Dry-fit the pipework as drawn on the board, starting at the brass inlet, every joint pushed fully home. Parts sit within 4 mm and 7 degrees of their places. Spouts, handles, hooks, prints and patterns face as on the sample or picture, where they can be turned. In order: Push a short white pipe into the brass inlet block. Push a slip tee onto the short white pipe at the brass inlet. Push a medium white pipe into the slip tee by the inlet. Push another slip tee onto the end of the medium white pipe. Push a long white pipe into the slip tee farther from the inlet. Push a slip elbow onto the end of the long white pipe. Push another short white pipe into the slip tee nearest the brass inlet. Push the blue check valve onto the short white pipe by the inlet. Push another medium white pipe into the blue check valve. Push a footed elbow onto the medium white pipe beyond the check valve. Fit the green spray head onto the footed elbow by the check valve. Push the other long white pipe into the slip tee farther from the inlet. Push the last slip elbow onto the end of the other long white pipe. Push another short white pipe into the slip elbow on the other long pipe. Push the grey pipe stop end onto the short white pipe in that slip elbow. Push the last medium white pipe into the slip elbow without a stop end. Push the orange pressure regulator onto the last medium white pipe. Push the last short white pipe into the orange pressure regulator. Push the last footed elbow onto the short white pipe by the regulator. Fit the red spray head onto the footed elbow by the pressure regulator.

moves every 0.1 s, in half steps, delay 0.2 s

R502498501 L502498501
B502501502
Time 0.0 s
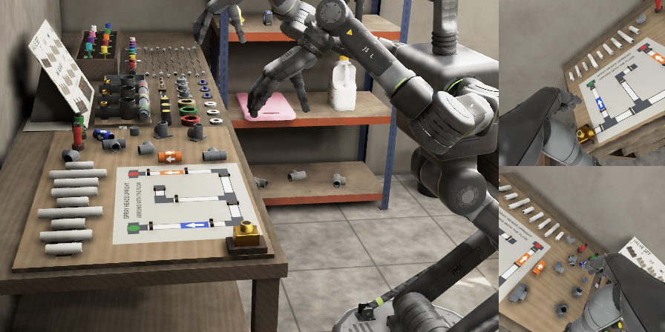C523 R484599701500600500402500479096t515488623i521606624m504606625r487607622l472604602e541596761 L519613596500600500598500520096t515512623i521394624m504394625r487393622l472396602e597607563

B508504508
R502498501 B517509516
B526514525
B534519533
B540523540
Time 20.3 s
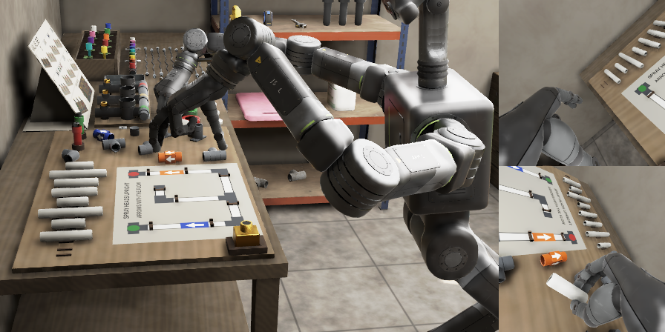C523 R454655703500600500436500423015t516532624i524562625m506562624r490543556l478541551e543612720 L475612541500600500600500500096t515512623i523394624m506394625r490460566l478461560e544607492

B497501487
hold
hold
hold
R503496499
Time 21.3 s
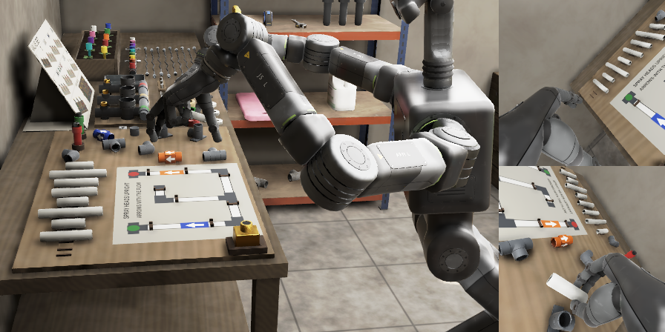C523 R464655714500600500431500428015t516532624i524562625m506562624r490543556l478541551e555612724 L472612550500600500600500492096t515512623i523394624m506394625r490460566l478461560e538607497

R507498481500502500500 L511510498502504501500t500492501i501511501m500508500
R514498463500506500500 L524526494504508500500t500488501i500514501m500512500
R519500443500510500500 L534542489509514499500t500488500i500512500m500512500
R524504419500512500500 L544562484513520499500t500489500i500511500m500512500
R528504402501514503500e526484516 L553574484516524497500t500488500i500511500m500512500
R530504390499514502500 L558582483517526496500t500486500i500512500m500512500
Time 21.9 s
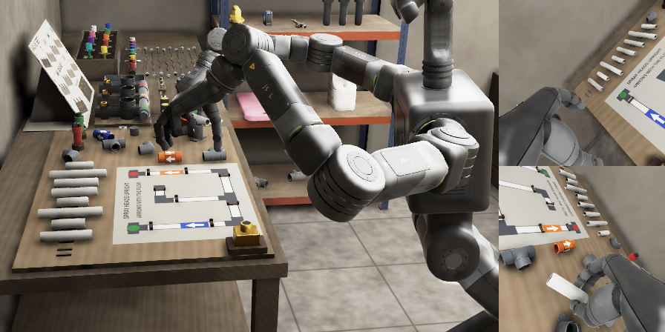C523 R466656707500600500428500430015t516532624i524562625m506562624r490543556l478541551e558612727 L476618550500600503599500486078t515500624i524409626m506405625r490460566l478461560e542612492

R533504389500516500500 L559584484517526496500t500488500i500505500m500512500
R534508387500516500500 L559588484515526493500t500496500i500505500m500505500
R531506388500516500500e488470487 L559586486515526493500t500497500m500504500
R531506388498516499500 L559586486515526493500t500498500m500502500
R531504388498518499500 L557588485515526493500t501481496i499510498m500510497r500499498l501499498
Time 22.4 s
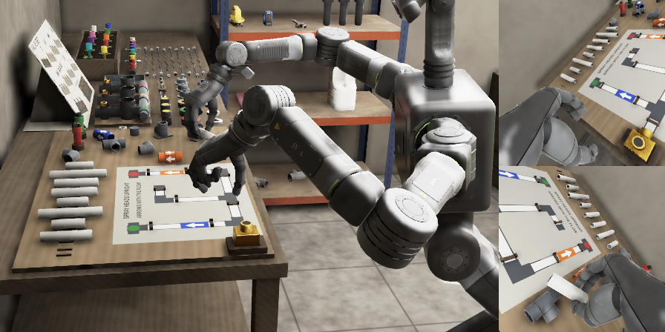C523 R473657680499600501420500441015t516532624i524562625m506562624r490543556l478541551e562607729 L491639546506598516593500464046t515484624i524422626m506423625r490460566l478461560e561623478

R532504390500518500500 L552586485514526492500t500499500i500501500m500501500r500499500l501500500
R532508390500516500500 L549586488514522492500i500498500r500500501
R532508390500516500500e453470444 L536580494508516495500l500500501
R532506390500518500500e451470437 L523566496505510498500
R530504390499518502500e450470428 L511544500t500501500
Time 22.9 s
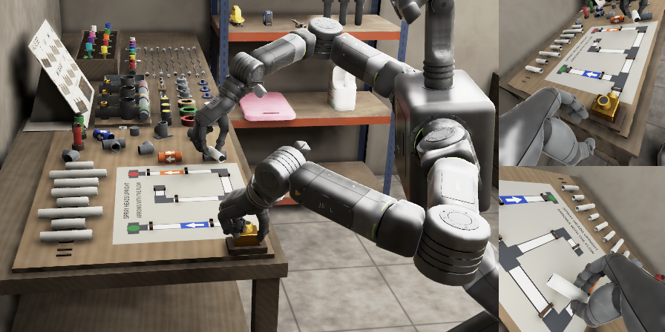C523 R481660650499600502412500453015t516532624i524562625m506562624r490543556l478541551e554600720 L505662543518595526583500444036t515478624i523427625m506426625r490460566l479461559e579625471

R532508390498518499500 L504526500501502498500
R532506392498516499500 L502508501
R532506390500516500500
R532506390500516500500e456486394
R532508392500518500500e462490390 L501496503
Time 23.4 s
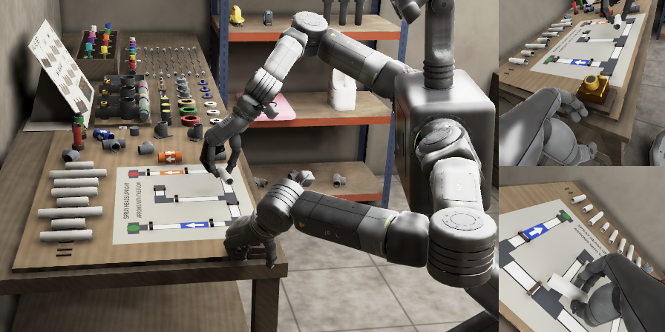C523 R488662621499600502406500466015t516532624i524562625m506562624r490543556l478541551e540594701 L508673542521594528580500440042t515482624i524425625m506425625r490460566l479461560e581625470

R531510394500516500500e469496384
R528514402499516502500e477502391
R526520418499512502500
R520524439500510500500
R513522466
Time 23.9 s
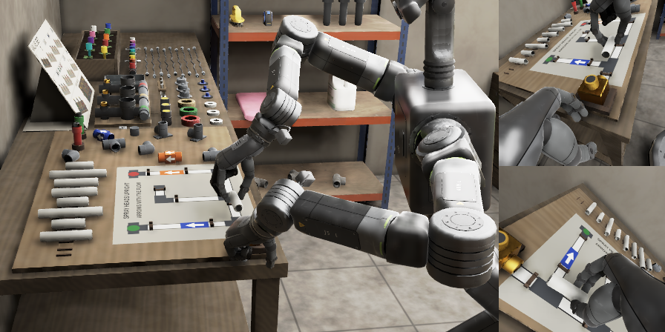C523 R496665593499600503402500481015t516532624i524562625m506562624r490543556l478541551e531592673 L508673542521594528580500440042t515482624i524425625m506425625r490460566l479461560e581625470

R505514487
R502508501
Rt502521493i498488496m500492497
hold
hold
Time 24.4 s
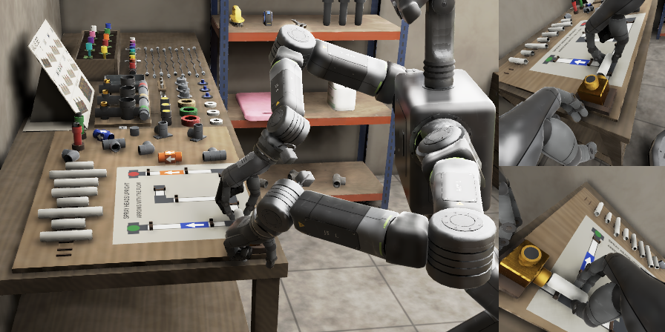C523 R498670584500600503401500485015t516532624i524562625m506562624r490543556l478541551e529596662 L508673542521594528580500440042t515482624i524425625m506425625r490460566l479461560e581625470

hold
Rt502519493
R500496504 L503496503
Rt502518494i498489496m499493497
Rt502519493
Rt502520493m500492497
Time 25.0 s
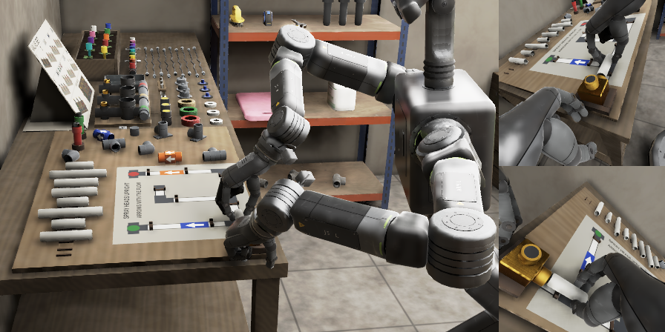C523 R498670585500600503401500485015t515532624i524562625m506562625r490543556l478541551e529596663 L508673542521594528580500440042t515482624i524425625m506425625r490460566l479461560e581625470

Rt502521493i498488496
Rt503522491i498487495m500491496
R503504503t503522492
R503508503500502500500
R503508503
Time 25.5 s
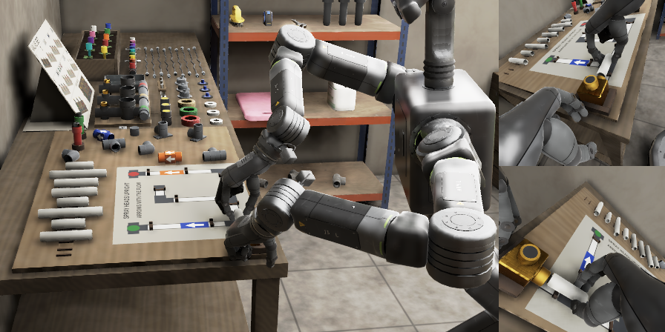C523 R498670585500600503401500485015t515532624i523562625m507562625r490543556l478541551e529596663 L508673542521594528580500440042t515482624i524425625m506425625r490460566l479461560e581625470

R502504501t503523491
R502504501
Rt502522492
R503500499
R504498495
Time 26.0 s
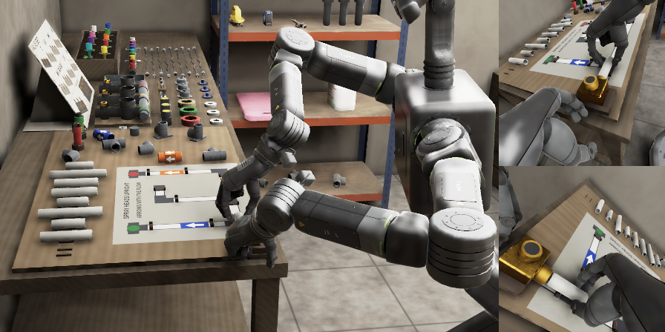C523 R498672585500600503401500486015t515532624i523562625m506562624r490543556l478541551e529597662 L508673542521594528580500440042t515482624i524425625m506425625r490460566l479461560e581625470

R503498491499502502500
R503496491499504502500e497512486
R503496491500504500500e495518490
R505498491e495520492
R505498491e496518494
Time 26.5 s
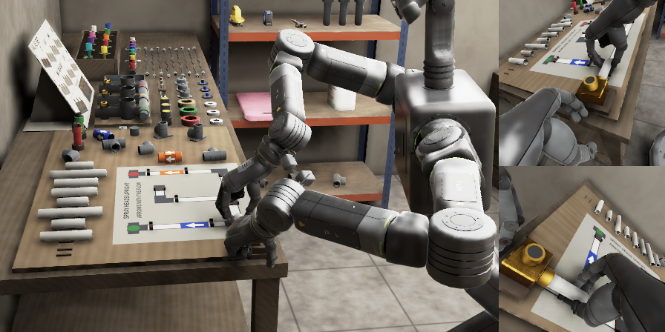C523 R498672583499600503401499488015t514532624i523561625m506563625r490543556l478541551e528598661 L508673542521594528580500440042t515482624i524425625m506425625r490460566l479461560e581625470

Rt505522492m499490496e494522498
R503496497
R504498501e495520507
hold
R504498501
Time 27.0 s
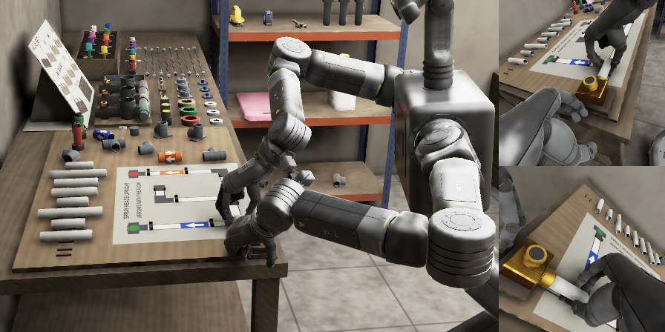C523 R498672583500600503401500488015t514532624i523561625m506563625r490543556l478541551e527603661 L508673542521594528580500440042t515482624i524425625m506425625r490460566l479461560e581625470

Rt505523491
hold
Rt504517494i499490497m500492497
R502498501t501506498i500497499m500497499
Rt500499500i500501500m500501500
Rt500499500i500501500
Rt500499500i500502500m500502500
R501494503t500498500i500502500m500502500
R503488503t500494500i500506500m500506500r500499501l500499501
R504478508496500500500t501489500i500511500m500511500r500499502l501498503
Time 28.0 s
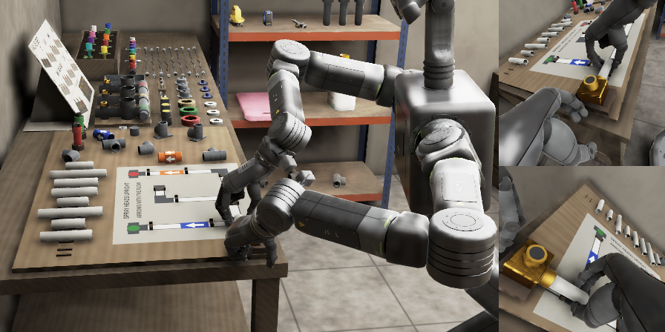C523 R499673583500600503401500488020t514529624i523564625m506565625r490543556l478541551e527604662 L508673542521594528580500440042t515482624i524425625m506425625r490460566l479461560e581625470

R508472514492498499500m500508500r500498506l501498505
R514476526485498499500m500505500r500499504
R518486537480498497500r500497504
R520496544476498495500r500498503l500500502
R521502542475498497500r500499503
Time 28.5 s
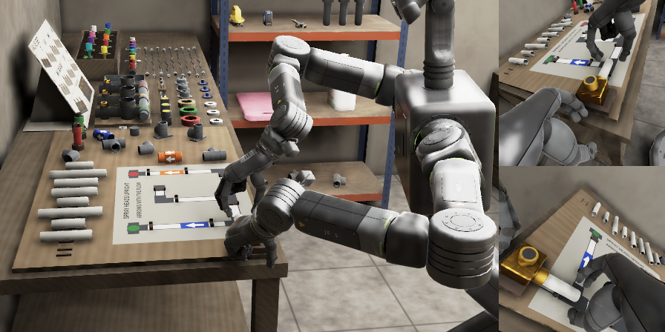C523 R500668586500600495401499487041t515519624i523575625m506575625r490541561l479539556e527603668 L508673542521594528580500440042t515482624i524425625m506425625r490460566l479461560e581625470

R518514532482498497500l500500502
R512524519488498498500l500500502e505520532
R505522508r500501502
R503514503
Rl500500501
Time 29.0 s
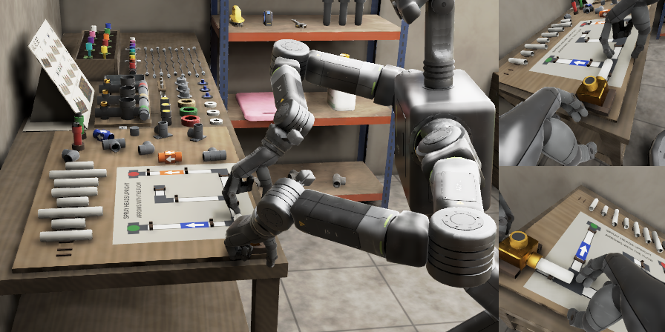C523 R504671593503598479401500485042t515518624i523575625m506575625r491539564l479539558e529608685 L508673542521594528580500440042t515482624i524425625m506425625r490460566l479461560e581625470

R501500503
hold
hold
R501498496 L503498510
R501500492 L502498518
R503500486 L503498520
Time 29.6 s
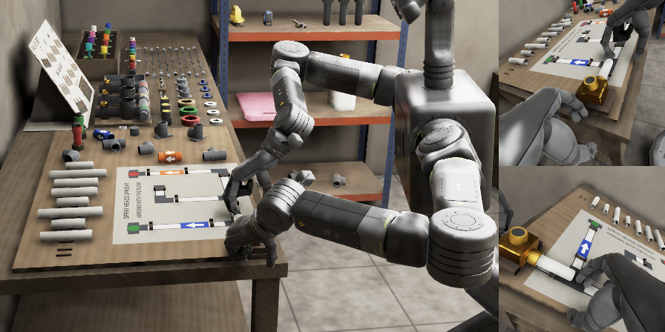C523 R504673593503598480401500485042t515518624i523575625m506575625r491540566l478539560e529610685 L508673542521594528580500440042t515482624i524425625m506425625r490460566l479461560e581625470

R506500483 L503498516499498502500
R508498484 L506498513
R507498486 L507498511500500500500i502495501
R508498484 Li503493501
R511498483498496499500 Li503492501
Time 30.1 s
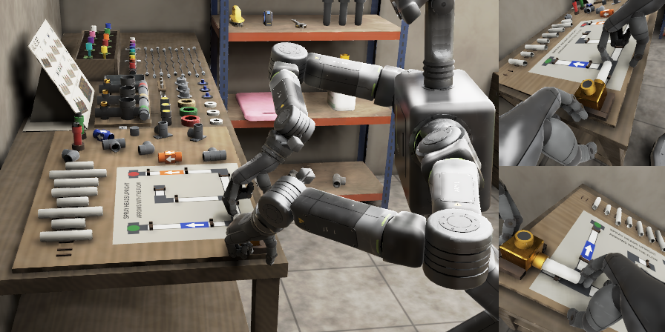C523 R504673590502598480401500486042t515518624i522575625m506575625r491540566l478539560e528610682 L508673545519594527581500442039t515482624i522430624m506425625r490460566l479461560e580626471

R511498481 Li504491501
R511498481i504500501 Li504490502
Li505488502
Ri505500501 Li505487502
Ri506500501 Li505486501
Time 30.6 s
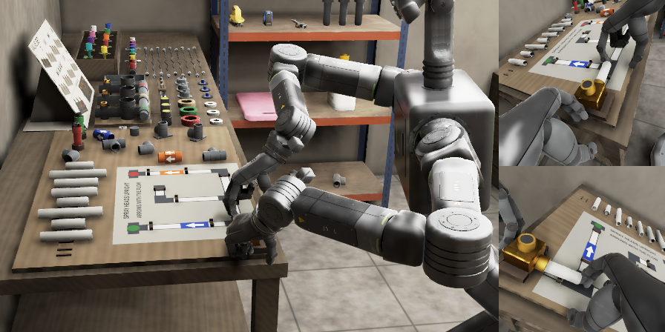C523 R504673588502598480401500488042t515518624i520575625m506575625r491540566l478539560e528610680 L508673545519594527581500442039t515482624i522430625m506425625r490460566l479461560e580625471

Li505486501
R510500485i507501500 Li505485501
R513500477i507501500 L505498515i506484501
R516500470i507501500 L506498517
R517500466i508501500 L508500518i506483500
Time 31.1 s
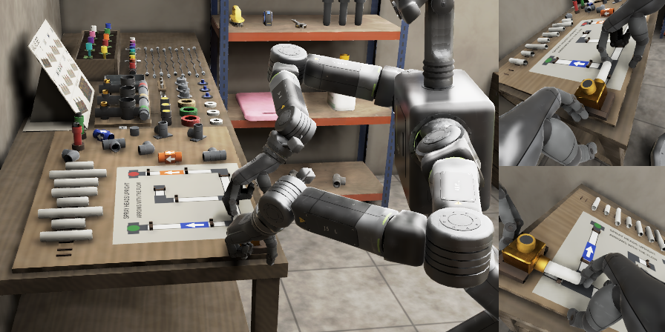C523 R504673588502598480401500488042t515518624i521575625m506575625r491540566l478539560e528610679 L508673545519594527581500442040t515482624i523429625m506425625r490460566l479461560e580625471

R516502468 L509500521i506481500
R514502473 Li507480500
Ri509501501 L508500520i507479501
Ri509502501 Li508478501
R514500480i510502501 L508500518i508477501
R512500490 L507502511i509476501
